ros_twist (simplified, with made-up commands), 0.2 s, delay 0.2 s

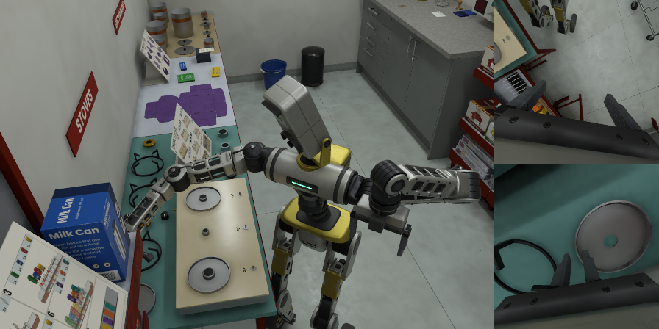R 522 -472 52, 0 0 -100, 86 50 0, 22. L 330 311 490, 0 0 -100, 0 100 0, 110. Base. Camera 1059 447 1285, -65 -46 -61, -53 84 -6

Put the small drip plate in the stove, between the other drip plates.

right_twist: {linear: {x: 0.002, y: 0.000, z: -0.069}, angular: {x: 0.00, y: 0.00, z: 0.00}}
right_gripper: {position: 0.022}
left_twist: {linear: {x: 0.000, y: 0.000, z: 0.000}, angular: {x: 0.00, y: 0.00, z: 0.00}}
left_gripper: {position: 0.110}
cmd_vel: {linear: {x: 0.000, y: 0.000}, angular: {z: 0.00}}
